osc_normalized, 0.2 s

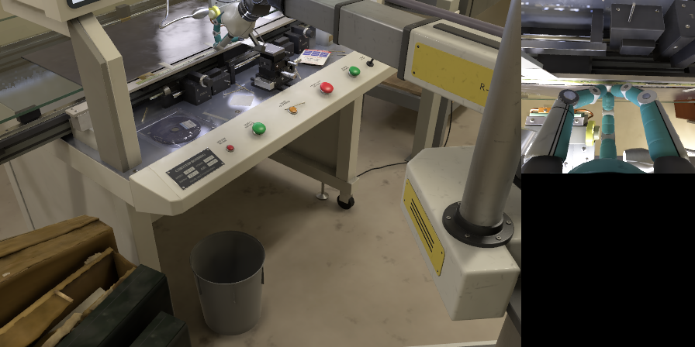R 820 518 906, 51 52 -68, -40 85 35, 2, tips 0 -11 146, 11 8 146, -3 2 141. Camera -555 480 1432, 82 -4 -58, -6 -100 -3

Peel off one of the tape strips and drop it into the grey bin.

[-0.001, 0.002, 0.006, 0.016, -0.012, 0.000, 1.00, 0.000, 0.000, 0.000, 0.000, 0.000, 0.000, 0.000, 0.000, 0.000]
